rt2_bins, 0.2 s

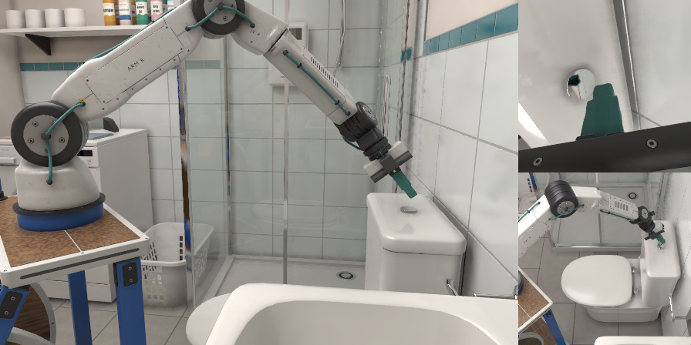R 972 -394 847, 36 -52 -78, 55 -55 63, 0. Camera 77 -977 1117, 58 79 -21, 81 -59 -1

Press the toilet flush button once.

0 128 128 128 128 128 128 255
